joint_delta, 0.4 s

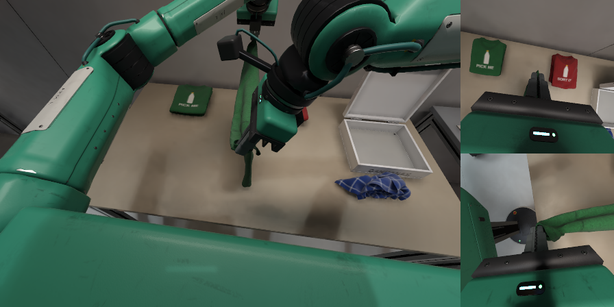R joints 115 30 -88 131 -65 64 11, 333 15 1203, -6 39 -92, 100 2 -6, 2. L joints 91 9 -71 63 -124 88 50, 812 22 1201, 53 1 -85, 1 -100 0, 3. Torso joints 695. Base. Head 8 55. Camera 128 9 1474, 56 8 -82, 14 -99 0

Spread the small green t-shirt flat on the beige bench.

R500500500500501500500499 L500500500500500500500497 B500500500
